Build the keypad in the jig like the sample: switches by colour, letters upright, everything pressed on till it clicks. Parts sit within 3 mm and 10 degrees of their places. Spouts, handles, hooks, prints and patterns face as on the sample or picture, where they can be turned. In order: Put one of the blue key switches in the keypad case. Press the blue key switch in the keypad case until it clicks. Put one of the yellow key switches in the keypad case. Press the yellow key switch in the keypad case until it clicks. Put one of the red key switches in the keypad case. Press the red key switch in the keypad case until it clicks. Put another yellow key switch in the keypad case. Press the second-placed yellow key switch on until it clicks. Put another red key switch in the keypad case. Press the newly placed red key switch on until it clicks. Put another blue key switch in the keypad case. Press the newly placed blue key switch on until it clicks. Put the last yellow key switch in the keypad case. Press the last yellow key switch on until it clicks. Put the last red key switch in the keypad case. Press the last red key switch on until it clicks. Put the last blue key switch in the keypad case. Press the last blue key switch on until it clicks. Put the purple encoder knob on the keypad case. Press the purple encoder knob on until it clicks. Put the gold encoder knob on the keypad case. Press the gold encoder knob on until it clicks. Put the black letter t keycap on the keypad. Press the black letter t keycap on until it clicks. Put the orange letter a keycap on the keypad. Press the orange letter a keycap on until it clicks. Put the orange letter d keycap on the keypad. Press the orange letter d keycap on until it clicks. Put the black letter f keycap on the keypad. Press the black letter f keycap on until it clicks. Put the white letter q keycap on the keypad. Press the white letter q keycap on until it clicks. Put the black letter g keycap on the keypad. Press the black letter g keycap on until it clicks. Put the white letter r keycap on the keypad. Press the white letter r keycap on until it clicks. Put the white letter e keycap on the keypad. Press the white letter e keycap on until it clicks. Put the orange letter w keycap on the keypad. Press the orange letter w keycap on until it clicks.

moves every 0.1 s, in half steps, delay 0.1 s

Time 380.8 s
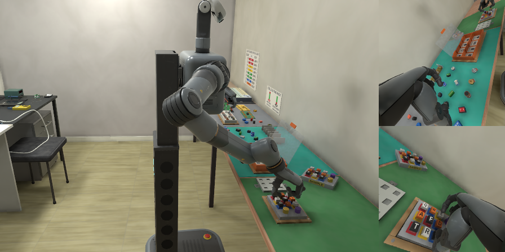C520 R588647467499600500600501494027t517517609i527577610m506544574r487540566e492555440 L560618667501600499413502550027t517483607i527424609m506456575r487460567e464598646

R486492456500470500500t500497501i500502501e451514523
R486494453500468500500e451526526
R485494454500466500500e465522521
R482496454500464500500e478514515
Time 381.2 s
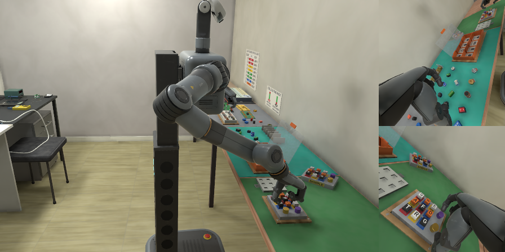C520 R586645457500600500598500517033t517512610i527580612m506544574r487540566e485553443 L560618667501600499413502550027t517483607i527424609m506456575r487460567e464598646

R483498458500468500500e490504507
R488498473501476499500e499500501
R492498483500484500500e501498499
hold
